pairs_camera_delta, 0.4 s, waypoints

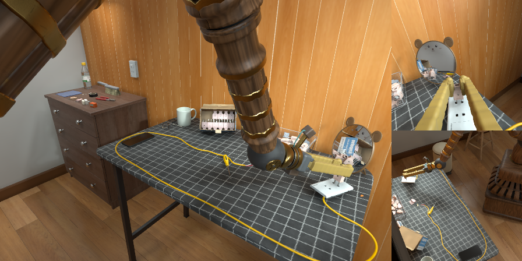R 459 117 767, 87 19 45, 37 36 -86, 15. Camera 520, -2 -92 -40

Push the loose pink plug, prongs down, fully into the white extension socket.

position x=+0 y=+2 z=+2 rotation rx=+0.7 ry=+0.6 rz=-1.4 grip=-15
